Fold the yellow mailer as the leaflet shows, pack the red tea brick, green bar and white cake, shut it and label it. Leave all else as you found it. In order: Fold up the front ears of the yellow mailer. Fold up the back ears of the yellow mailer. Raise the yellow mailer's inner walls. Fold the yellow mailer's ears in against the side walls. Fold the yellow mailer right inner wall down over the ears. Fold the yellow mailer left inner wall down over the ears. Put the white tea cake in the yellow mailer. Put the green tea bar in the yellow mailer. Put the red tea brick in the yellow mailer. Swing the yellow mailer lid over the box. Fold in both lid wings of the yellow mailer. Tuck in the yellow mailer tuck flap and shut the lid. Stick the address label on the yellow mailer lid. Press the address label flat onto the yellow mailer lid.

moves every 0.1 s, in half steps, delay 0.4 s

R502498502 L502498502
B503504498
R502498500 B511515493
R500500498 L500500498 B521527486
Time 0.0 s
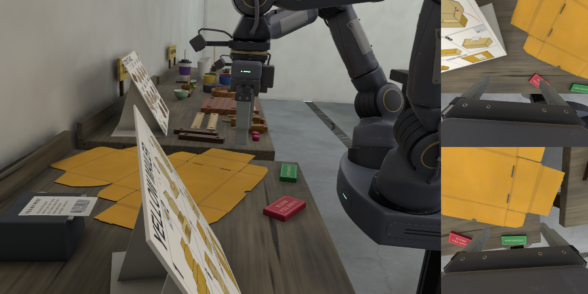C517 R522557521500600500512500599110e581472566 L513540426500600500512500599110e590468427

B527535482
B528536482
B522529485
B512516492
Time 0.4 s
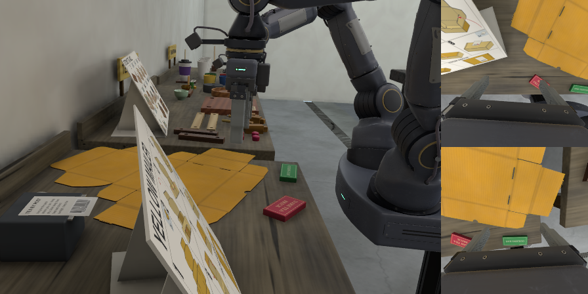C517 R519557520500600500513500599110e579472564 L509539425500600500513500599110e587468425

hold
hold
hold
hold
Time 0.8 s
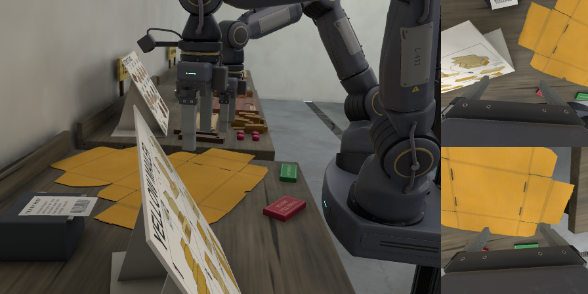C517 R507558512500600500518500598110e570472554 L492540417501600500518500598110e571468415

hold
hold
hold
R524526514498506502460 L508532532502506500460
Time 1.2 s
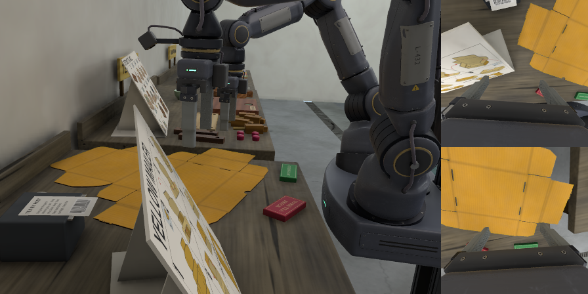C517 R508557513500600500518500598110e569472553 L493540418500600500518500598110e570467414

R546554528494512502460 L514568564504512498460
R556566536492516502460 L516584576506514498460
R554566536492516502500 L514586572506514500500
R554564532494516502460 L506594556506514500500
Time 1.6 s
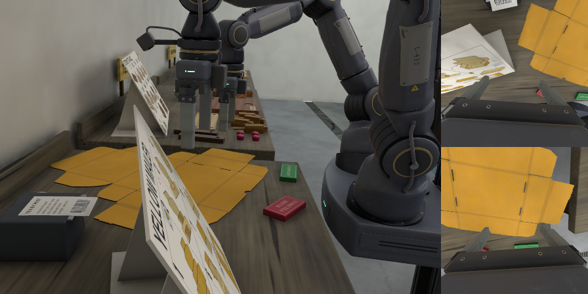C517 R508558512500600500518500598110e569472553 L492540418500600500518500598110e569468414

R552562530494516502460 L498598538506514498460
R548560528494514502467 L492600526508514498460
R544556526494512502500 L490600526506514500470
R532548520496508500500 L492586520504510500500
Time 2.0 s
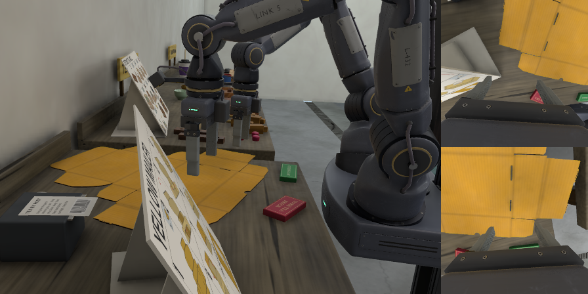C517 R519572520498600495529506595081e574470558 L495559433502600504528496596091e565468415

R522540514498506500500 L494570516504508500500
R514534508 L498552508
R508526504 L500536504
R504514500 L500518500
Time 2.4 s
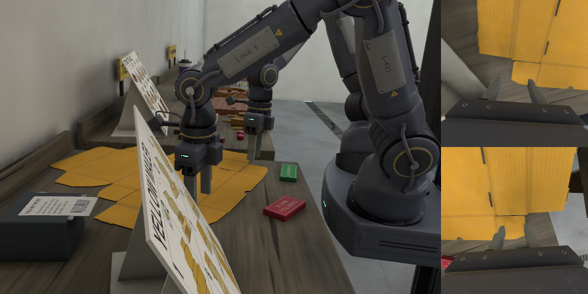C517 R528585525496599491539510592040e576470561 L493581439504600508538491592051e553474417

L502508500
hold
R502510500
hold
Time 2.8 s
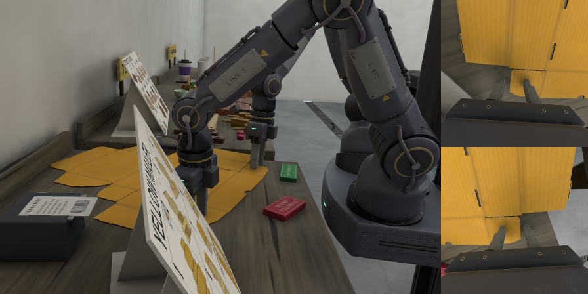C517 R530590526495599491540510591040e574471561 L492590441504599509540490591040e545479418

hold
R500506494 L506504508
R498502488 L512502514
R496502482 L514500520
R494500480 L514498520
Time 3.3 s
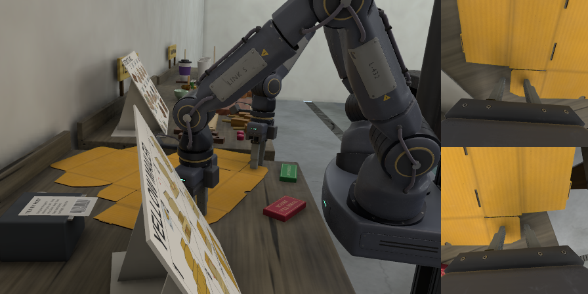C517 R530590526496600491540509591040e573471560 L492590441504600508540491591040e544479418

R496490484 L508488514502500500500
R498476488500500500500 L506476508500500500500
R494458484 L510460516500500500500
R490448476 L514450524
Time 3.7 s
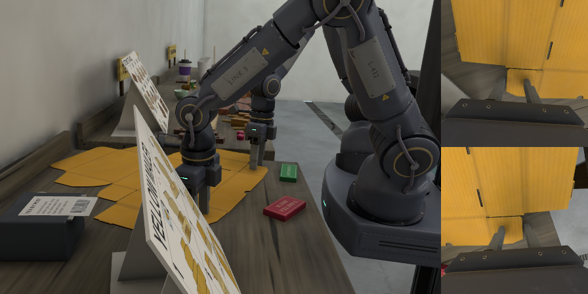C517 R530590525496600492540509591041e573471559 L494590443504600508540491591041e545478419

R486446468 L518448534
R482450458 L520452542
R478462450 L524462550
R476470444 L526470556
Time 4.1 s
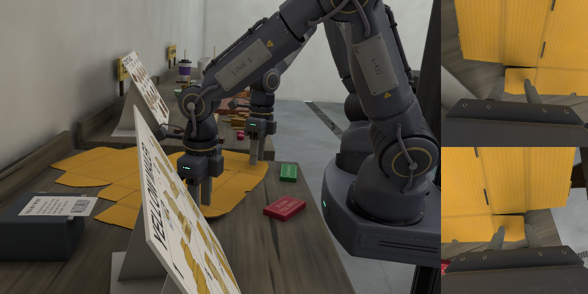C517 R529585523498600494541507591043e575470558 L494585444503600507540493591043e548476419

R474484440 L528484560
R474496440 L528496562
R474508440 L528508562
R476522442494498502500 L526520558
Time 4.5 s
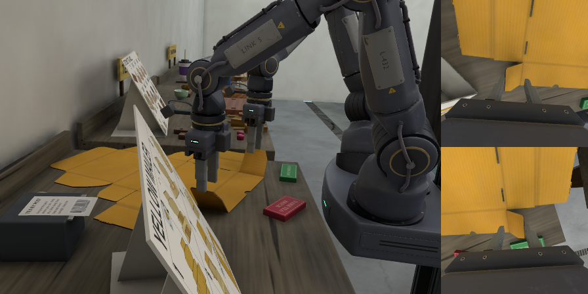C517 R526574516498600494541506591043e578468557 L497574451502600506540494591042e554472421

R480538452492498504500 L522536548508500496500
R486550466488498506500 L516550536514500494500
R494562484484500506500 L508560518518500492500
R496548488480500508500 L504550512520500492500
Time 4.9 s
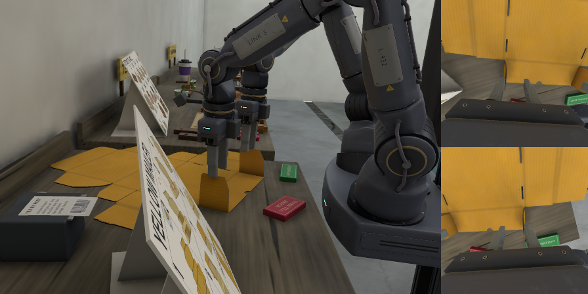C517 R521572504497600493541508591040e573469551 L503572463503600507540493591040e556470424

R502538496484500508500 L506538504516500496500
R502532498 L506532502510500498500
R502520500496500502500 L502520500
R502506502 L500504498
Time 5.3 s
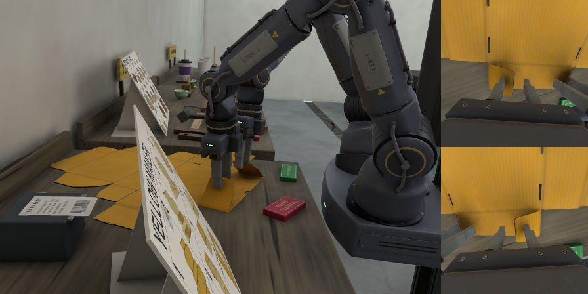C517 R517582497493598484540518590040e566473548 L505582470508598516539482590040e551473425

R508480514504500498500 L496478488496500502500
R514458528512500496500 L490458474490500504500
R520450546516500494500e538480522 L482450458484500508500
R522456560516500494500 L472456444482500508500
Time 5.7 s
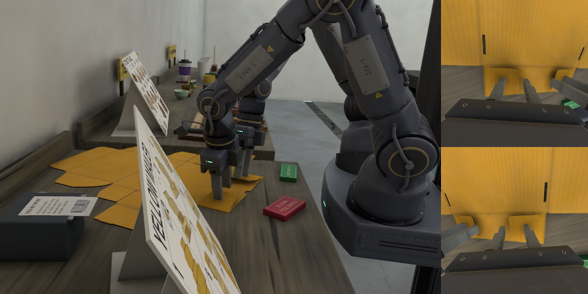C517 R518587497490597478539524589040e563475549 L506587470509597522539476589040e546476424

R506474572512500494500 L452472448486500506500
R484490574510500496500 L436490462490500504500
R452502574506500496500 L416504486
R430508570 L402508506
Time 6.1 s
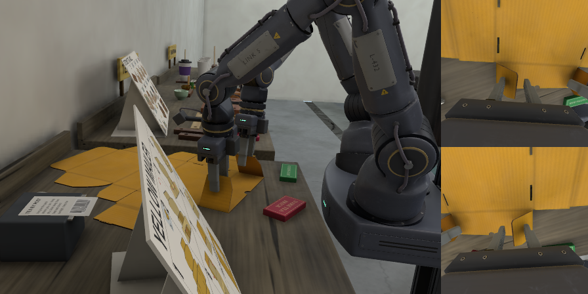C517 R521579504494599486540515590040e569472552 L503579463506599514540485591040e551473423

R418512570 L394510515
R416512570 L392510517
R416512570 L392512517
R418512570 L392512515
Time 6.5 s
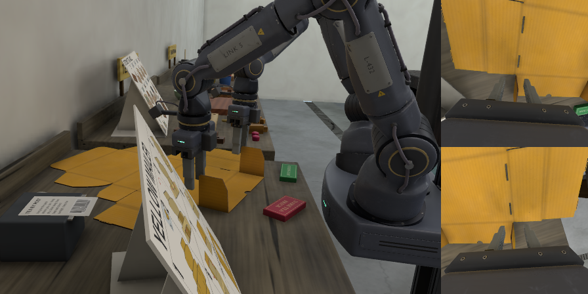C517 R515577519497600492540509591040e571472557 L487577457504600508540491591040e547475424

R418514570 L394514515
R422518566502500500500 L398516514
R438530554504500500500 L416526510502500502500
R456538540506500500500 L438536504504500500500
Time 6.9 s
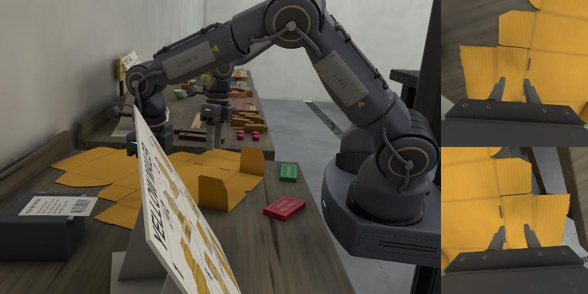C517 R497580534497600492540509591040e562479562 L464580461504600508540491591040e531487430

R478538522506500500500 L468536500
R494530506 L490530500
R502516500 L500514500
R502506500
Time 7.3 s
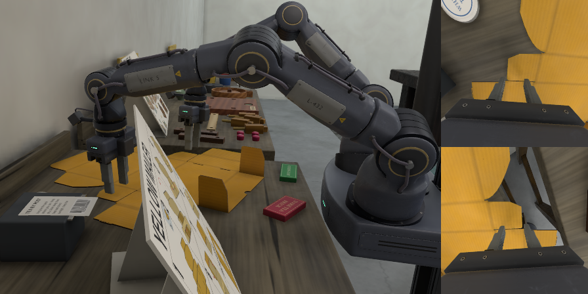C517 R481586547498600493540507591040e552489564 L444585463504600509540490591040e517506438

L502502500
hold
R502504498
R500504492 L506502508
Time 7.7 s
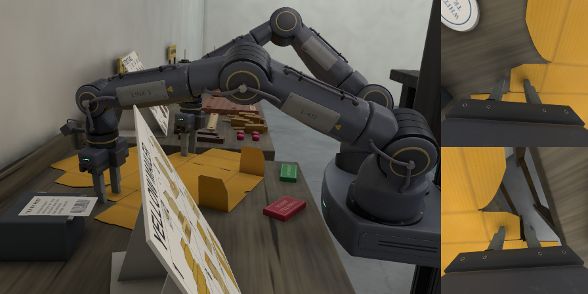C517 R479591549498600495540505591041e548493564 L441590463504599510540489591040e513514440

R498502486 L508500514
R498504480500502500500 L510500518
R498502482 L510498518
R498494488496500500500 L508490514500500500500
R500482492494500502500 L508476514498502502500
R498462486494500504500 L510460518
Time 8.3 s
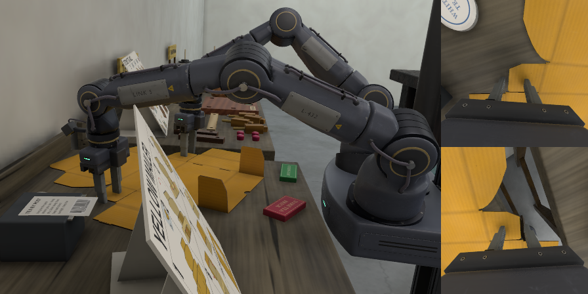C517 R479590548498600495540505591040e548493564 L442590464504600509540490591041e514513441

R496450478 L512448524
R490448468 L516448532
R486450460 L518452540
R484456452 L522462548
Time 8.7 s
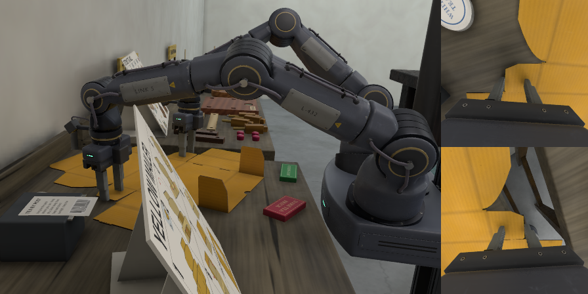C517 R478589547498600494541507591042e548493563 L442589466503600507540492591042e515511442

R482466446 L524472552504500498500
R480478442 L526482556
R478490440 L526492558
R478502438 L528502560
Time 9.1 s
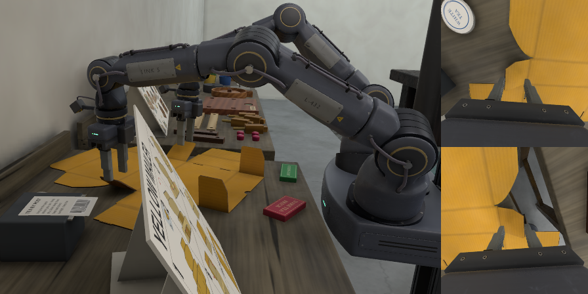C517 R477579543497600494541507591043e549490561 L444578470502600506540493591042e517506444

R478514440 L526514556
R480528444494500502500 L524528552506500496500
R484540452490500502500 L520540544510500494500
R490554468486500504500e482528514 L514554528514500494500
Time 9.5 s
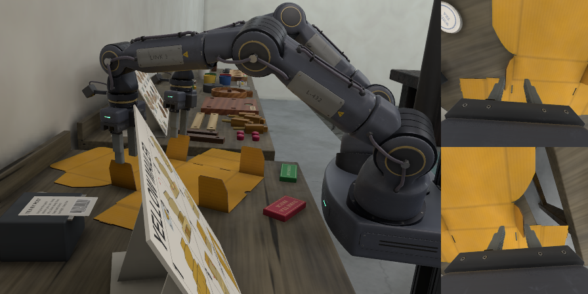C517 R472572533497600494541507591041e547490555 L449572480502600507540493591041e520502448

R496564484484500506500e488524530 L506562512516500494500
R500544490482500508500e496512530 L506540508518500494500
R504534494486500508500e496510524 L506532504514500496500
R504526500492500504500 L504526500508500498500
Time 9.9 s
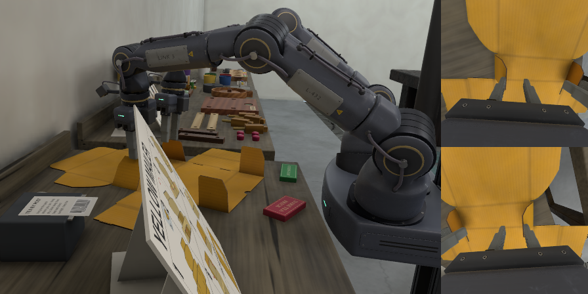C517 R467573522495599490541511591039e543495549 L454574491504599510540489591040e520501452

R502516502 L502520498
R502504504 L500512492498502498500
R504488508504500500500 L496498482494502500500
R512466526510500496500 L488474464490500504500
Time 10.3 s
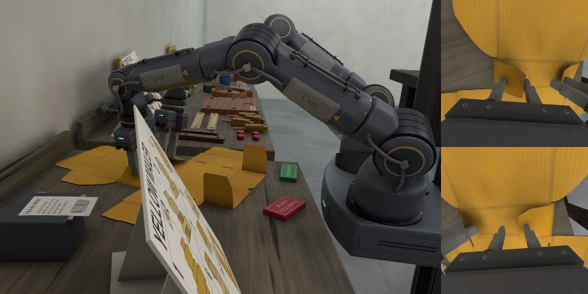C517 R466585519491597480540522589040e541498555 L454584493509597521539477589041e518505448

R522446540514500494500 L484452452486500506500
R534452554516500494500 L484454440486500508500
R546470556514500494500 L492472432486500506500
R562490540510500496500 L516490426490500504500
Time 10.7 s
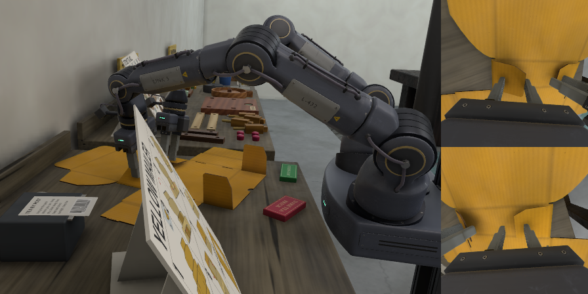C517 R467586521491597479540523589040e541498556 L454585492509598520540478589042e517506448

R578500526506500496510 L538500426494500502510
R590506524 L542506418498500502500
R590512536502500498500 L534512410e524474438
R586516552 L520514404498500500500
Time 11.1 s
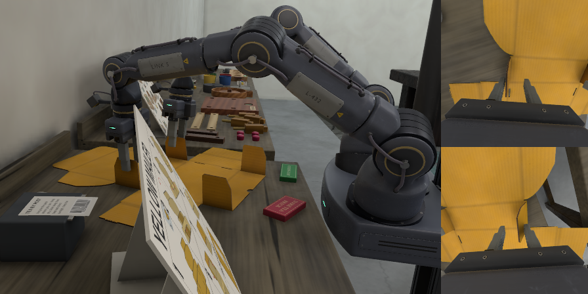C517 R473577531495599489541512591040e547491557 L451577480505599510540489591040e520501446

R584516564 L510516396
R582516568 L506516396
R578520568 L506520398
R562528554500500500500 L502526422502500500500
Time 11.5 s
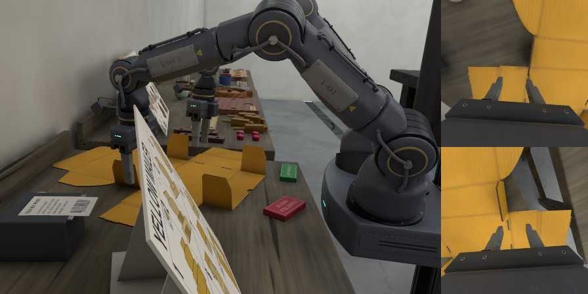C517 R491579537497600492541509591050e558482562 L458578463503600508540491591050e526493434

R544538542498500502500 L498536444504500498500
R522536522 L498536472504500498500
R506530508 L502530490
R502518500 L502516500
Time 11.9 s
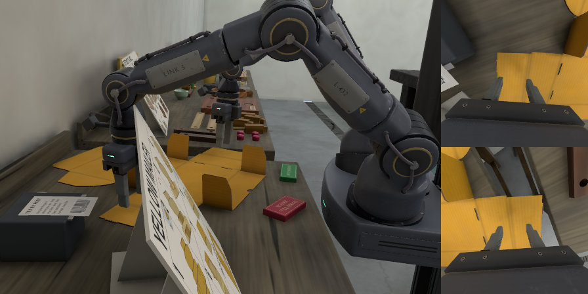C517 R508583551497600492541508591050e570476570 L459582441503600507541492591050e528492423

hold
hold
hold
R502500508500498500500 L512500510500498500500
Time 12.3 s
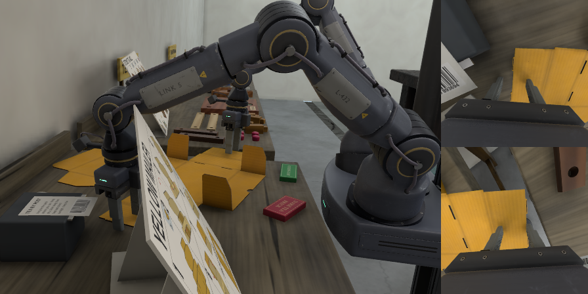C517 R513590556496600491540510591050e572477573 L459590433504599510540489591050e526496419

R502498514 L520500518
R502498512500498500500 L518500516500498500500
hold
hold
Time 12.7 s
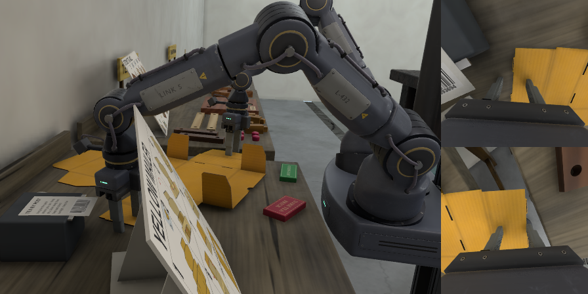C517 R514591556496600491540509591050e571477573 L459590433504599509540490591051e526497419

hold
hold
hold
R504498500
hold
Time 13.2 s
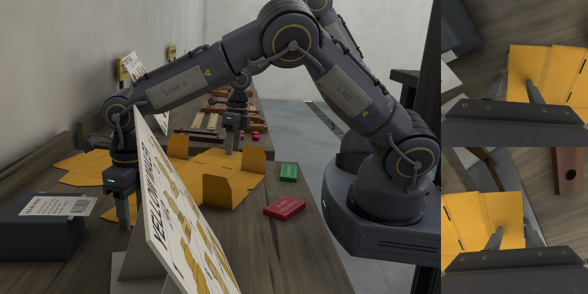C517 R514591558496600491539509592050e571478574 L461590435504600509539490592051e528494420

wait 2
R500498496 L506500508
R498498490 L510500512
R496498486 L510500516
R496498488 L508498514
R498490492504500498500 L506490512496500502500
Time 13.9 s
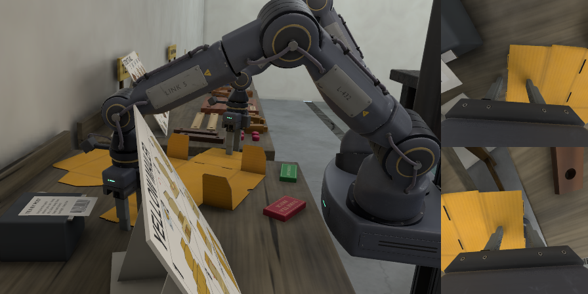C517 R514591558496600491539509592050e572477574 L461590435504600509539490592051e528494420

R498478490508500498500 L506478512492500504500
R494464486514500496500 L506466518484500508500
R492458480520500492500 L510460524480500510500
R488454470524498490500 L512456532478500510500
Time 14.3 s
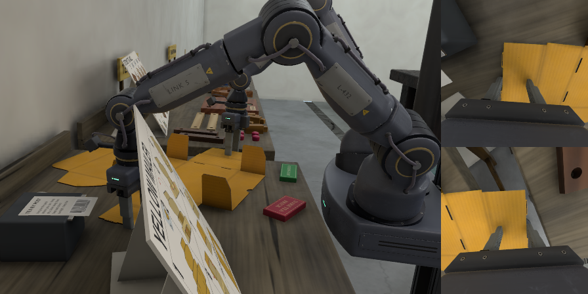C517 R513591556497600492539508592052e571478573 L463590437504600508539491592052e528493421

R488460468520498492500 L512460532480500508500
R496484488500500502500 L504484514500502500500
R506516516476500512500 L494516486524502490500
R512538528464500516500 L490538472536500486500
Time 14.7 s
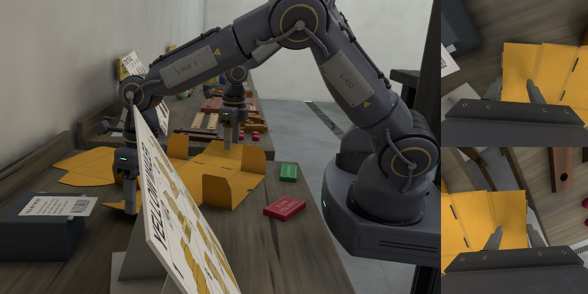C517 R513583555503600506540493592053e570475567 L463583439497600494539507592053e532487426

R512542526464500516500 L490542476536500486500
R510538518474500512500 L494536482528500490500
R504530508482500508500 L498528492518500494500
R500516492 L504514506508500496500
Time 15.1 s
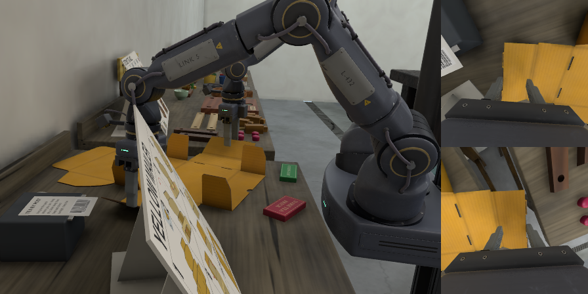C517 R512582555501600503539497592050e571474566 L463582439499600497539503592050e533486428

R496504486496500502500 L508502516504500498500
R496484486496500502500 L508484514504500500500
R498470490496500502500 L506470512504500500500
R494460482494500502500 L510460520506500498500
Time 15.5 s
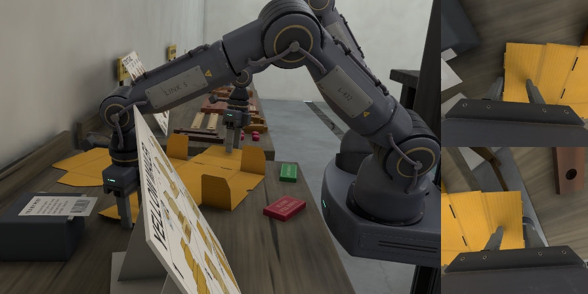C517 R514590558494599485539516591050e573477575 L462589437506599514539484591050e528494419

R490456474 L514456528
R486454462 L518454540
R482452450 L522454552
R480456448 L524456554
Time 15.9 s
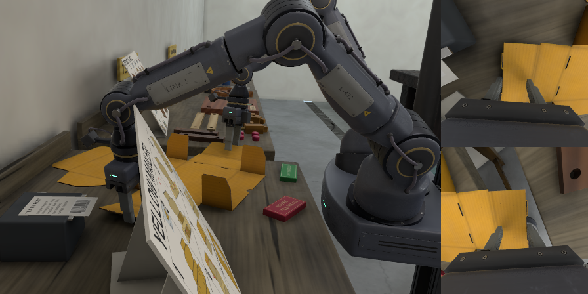C517 R513586556493598483539518590052e575477575 L463586439507598516538482591052e529494419

R478452446 L524454556
R478454444498500502500 L526456556502500498500
R478458444 L524458554
R478462442 L526462556
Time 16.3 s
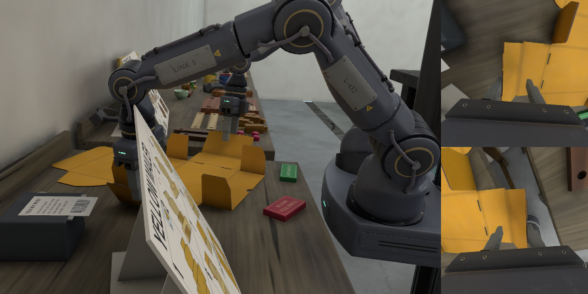C517 R510577548493598482539519590051e577474573 L466576446507598518538481590051e532489420

R478466440e480504484 L526466560
R478476440500500500500 L526476560500500500500
R476482440504500498500 L528484562496500502500
R478492444508500498500 L524492554492500504500
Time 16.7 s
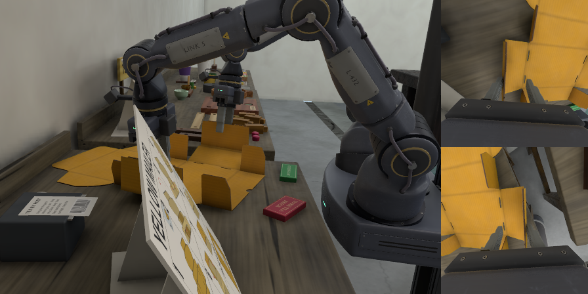C517 R505568537492598482539520590051e576473569 L471567458508598518538480590051e536483424

R484494460510500498500 L518492538492500504500
R502476498510500496500 L502476500490500504500
R518454534510498494460 L488456470490502506535
R530448536510492496460 L492450478492508508500
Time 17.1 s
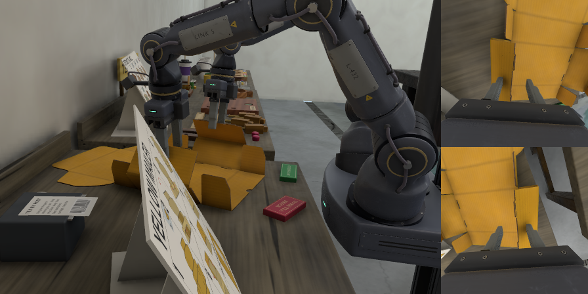C517 R500563524493599484539517591051e571474564 L476563470507599516538483591051e539480429

R536456520510484498460 L504458506496516506500
R538480504506474500500 L512482526500526506500
R540502494504466500460 L514508536506532506500
R538516486502464500500 L516522538508534506500
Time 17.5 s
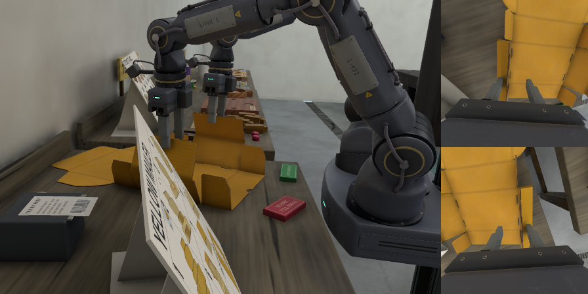C517 R500556525497600492538509592051e570473560 L476557469503600508540491591051e542477431

R538516484502464500500 L518522538508536504500
R538516486500462500500 L518522538508536504500
R538516484500460500500 L518522540510538506500
R536516484502462500500 L518522540510536506500
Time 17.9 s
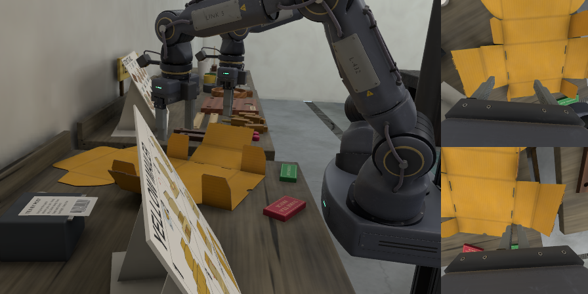C517 R508554526498600496519505598006e576470561 L478555475500600510557492581086e544476432

R536514482502464500500 L516520538510536506500
R538516484502462500500 L518520540508536504500
R538516484500462500500 L518522540508536504500
R538516484500462502500 L518522540510536506500
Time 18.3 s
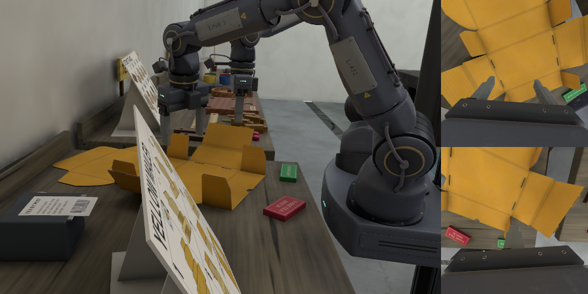C517 R516557522499600496490504599000e578470562 L481560483500599516578490562086e543477431

R538514484502462502500 L518522538510536506500
R538514482502462500500 L518520538508536506500
R538516482502462500500 L518522540508536504500
R536516484500464500500 L518520538510536504500
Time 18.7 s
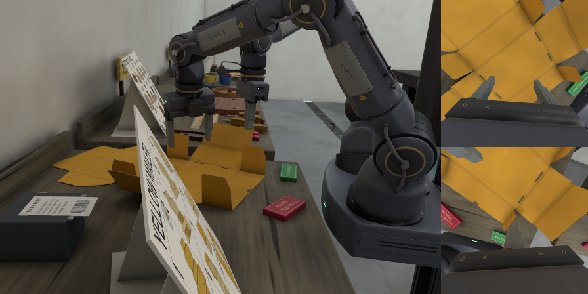C517 R523561519500600497464503593000e580469563 L485565492502598522591489539086e540479432

R536514484500462500500 L518522538510536506500
R536516484502462500500 L518520538508536506500
R536518482502462500500 L520520538508536506500
R532518482500464500500 L518520538510534506500
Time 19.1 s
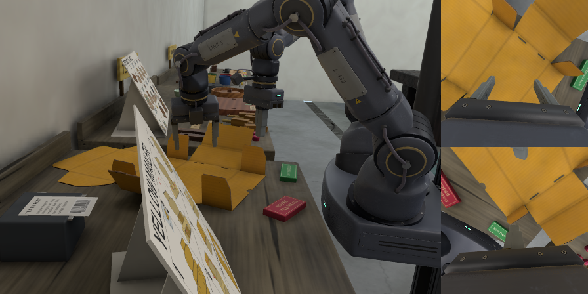C517 R531565515500600498439501579000e581469563 L488569500505596527599491512086e536482432

R530522482500464500500 L518522538510534504500
R522530484502468502500 L518526534508534504500
R512536488502476502500 L514530528506528504500
R502542496500486500500 L510538518504518504500
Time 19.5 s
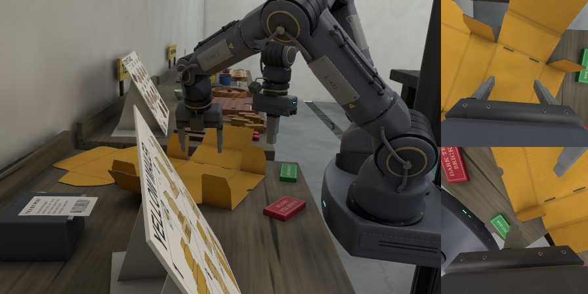C517 R538568511500600499419501559000e581468563 L492574508509594531599496485086e532486433

R494546502500492500500 L506544510502510502500
R494532504 L504534502
R496516502 L502516500
R500504500
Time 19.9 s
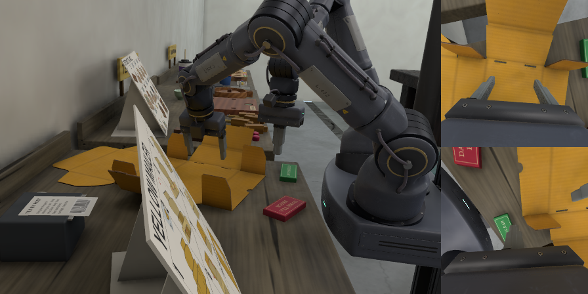C517 R542575508500600500409500541000e578469561 L495580515514593534593499464086e527491436

hold
hold
hold
hold
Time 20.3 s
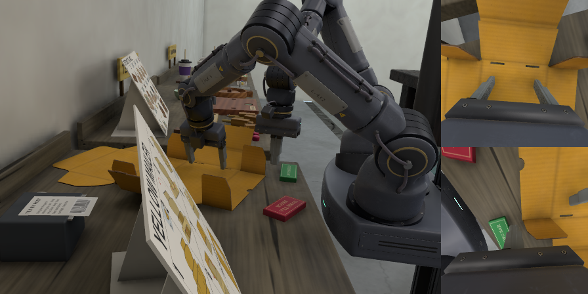C517 R540581509500600500408500539000e572472559 L496586516514593534592500461086e524495437

hold
L504498500
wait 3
R496500502 L500508500
R492500502 L500518500
R488498502 L500524500
